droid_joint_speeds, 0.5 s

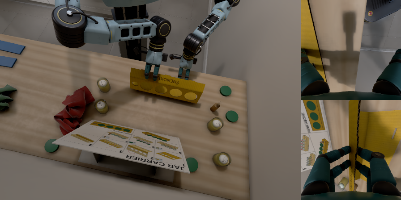R joints 88 10 -107 109 -120 94 131, 415 -13 990, 44 -23 -86, -77 40 -50, 0, tips 19 -6 125, 19 7 129, -19 7 128, -19 -6 126. L joints 20 53 -55 120 43 -81 31, 347 195 847, 7 -4 -100, -90 43 -8, 112, tips 19 95 113, 19 -95 112, -19 -95 112, -19 94 113. Torso joints 792. Base. Camera 780 -146 1648, -36 14 -92, 27 96 4

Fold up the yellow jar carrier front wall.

[0.00, 0.07, 0.03, -0.04, 0.04, -0.05, -0.09, 1.00, 0.000, 0.000, 0.000, 0.000, 0.000, 0.000, 0.000, 0.000, 0.000, 0.000, 0.000, 0.000, -0.04, 0.23, 0.08, 0.30, 0.10, -0.05, -0.02, 0.00, 0.000, 0.000, 0.000, 0.000, 0.000, 0.000, 0.000, 0.000, 0.000, 0.000, 0.000, 0.000, 0.001, 0.000, 0.000, 0.000]
